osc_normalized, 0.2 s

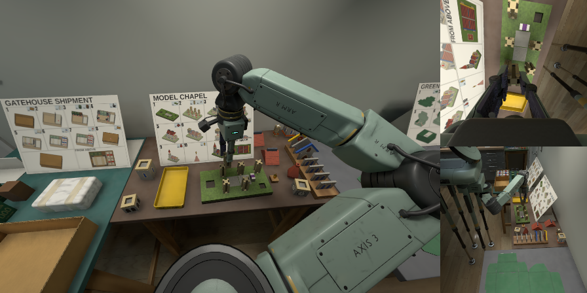R 573 -64 1000, 1 0 -100, -99 -17 -1, 21. Base. Head -5 43. Camera 239 -8 1346, 73 -6 -68, -9 -100 0

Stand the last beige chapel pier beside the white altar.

[-0.099, -0.287, 0.004, 0.008, 0.006, -0.068, 0.99, 0.000, 0.000, 0.000, 0.000, 0.000]
